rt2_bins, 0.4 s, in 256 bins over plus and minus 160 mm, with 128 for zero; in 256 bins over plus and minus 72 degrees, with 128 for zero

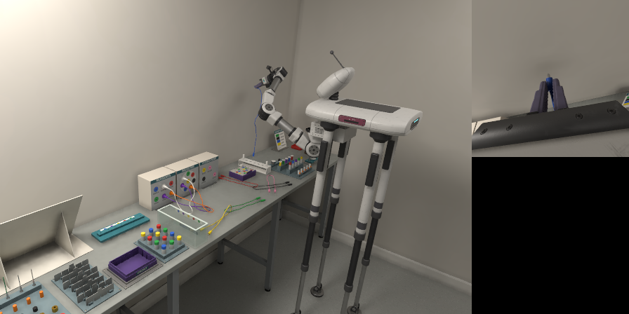R 820 -205 598, 85 -3 -53, -4 -100 0, 11. Base. Camera -528 1829 966, 56 -75 -35, -79 -61 6

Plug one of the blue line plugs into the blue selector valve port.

0 110 153 172 128 125 131 255 128 128 128
